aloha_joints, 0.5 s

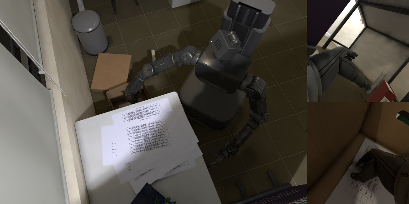R joints 28 49 -72 35 132 -57 -98, 332 -440 24, -33 2 -94, 54 82 -17, 13, tips 13 21 104, 13 57 105, 6 37 63, -8 34 55, -18 33 50. L joints -5 27 -20 75 1 39 101, 474 183 207, 44 -90 -1, -87 -43 -24, 81, tips 13 10 103, 18 -89 104, 3 -89 105, -11 -90 102, -24 -88 86. Torso joints 152. Camera 881 112 1870, -32 -25 -91, -53 85 -5
[-0.092, 0.466, -0.356, 1.309, 0.015, 0.678, 1.760, 1.00, 0.013, 0.010, 0.103, 0.018, -0.089, 0.104, 0.003, -0.089, 0.105, -0.011, -0.090, 0.102, -0.024, -0.088, 0.086, 0.487, 0.861, -1.250, 0.608, 2.311, -0.998, -1.712, 0.16, 0.013, 0.021, 0.104, 0.013, 0.057, 0.105, 0.006, 0.037, 0.063, -0.008, 0.034, 0.055, -0.018, 0.033, 0.050, 0.152]

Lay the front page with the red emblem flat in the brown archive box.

[-0.092, 0.466, -0.355, 1.309, 0.015, 0.678, 1.760, 1.00, 0.013, 0.010, 0.103, 0.018, -0.089, 0.104, 0.003, -0.089, 0.105, -0.011, -0.090, 0.102, -0.024, -0.088, 0.086, 0.565, 1.173, -1.336, 1.111, 2.271, -0.907, -1.460, 0.25, 0.013, 0.017, 0.104, 0.013, 0.062, 0.105, 0.006, 0.037, 0.063, -0.008, 0.033, 0.055, -0.018, 0.032, 0.050, 0.152]
